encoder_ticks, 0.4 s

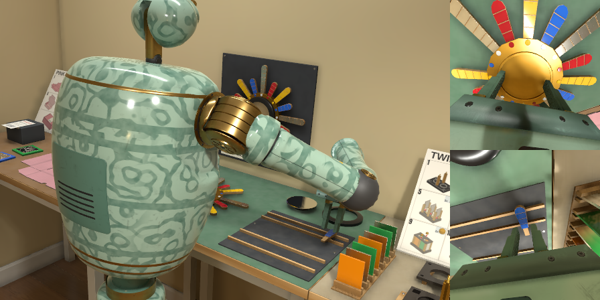R joints 57 48 -56 89 117 -128 -101, 458 -322 45, -25 1 -97, 0 -100 -1, 25. L joints 93 33 -113 105 99 -79 -35, 444 143 28, 1 1 -100, -73 68 -1, 80. Torso joints 302. Base. Camera -728 -812 667, 76 56 -31, 60 -80 5
2696,2595,1411,3063,3385,595,900,25,3105,2420,763,3242,3175,1154,1652,80,302,0,0,2048

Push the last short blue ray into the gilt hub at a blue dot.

2677,2572,1419,3030,3344,615,863,25,3106,2415,760,3239,3183,1148,1649,88,302,0,0,2048
